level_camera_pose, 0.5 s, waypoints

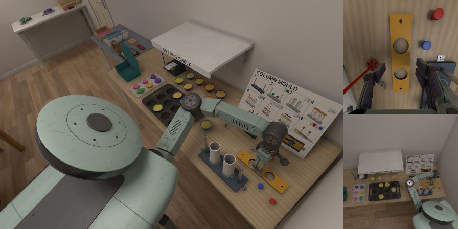R 275 882 419, -1 100 0, -81 -1 -59, 74. Base. Camera 1764, -13 73 67, 98 18 0
R569720355499600500419499441074 B500500500

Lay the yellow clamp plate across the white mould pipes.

R569731355500600500419500441074
